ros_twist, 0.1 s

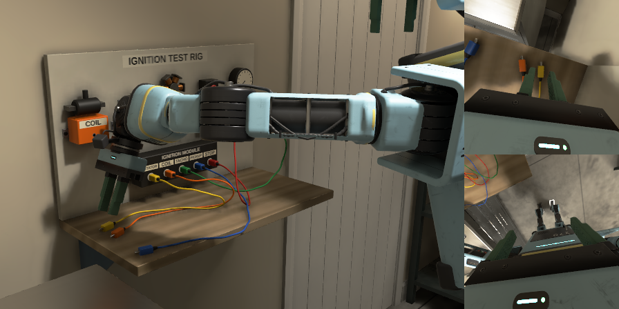R 298 20 1354, 0 0 -100, 0 -100 0, 110. L 528 631 979, -9 39 -92, 97 22 -1, 26. Camera -470 1021 1383, 78 -56 -26, -58 -81 0

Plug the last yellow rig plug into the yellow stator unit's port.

right_twist: {linear: {x: 0.000, y: 0.000, z: 0.000}, angular: {x: 0.00, y: 0.00, z: 0.00}}
right_gripper: {position: 0.110}
left_twist: {linear: {x: -0.002, y: 0.005, z: -0.077}, angular: {x: 0.00, y: 0.00, z: 0.00}}
left_gripper: {position: 0.026}
